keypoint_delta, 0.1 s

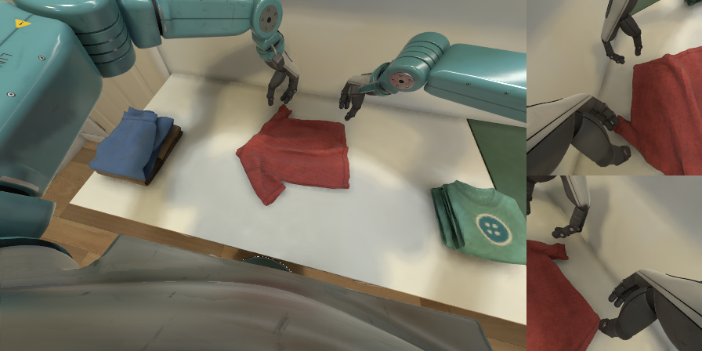R 250 376 422, 0 100 0, -2 0 100, 33, tips 15 23 124, 21 71 125, 4 72 125. L 47 365 455, -20 97 -14, -80 -24 -54, 40, tips 15 -19 124, 22 -74 125, 4 -74 125. Base. Head 12 62. Camera 452, 0 88 47, 100 0 0

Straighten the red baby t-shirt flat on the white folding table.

R499507502501500495501500504t500500500i500500500m500500500 L501502509527511508515499513t500501500i501499501m500500500 B500500500
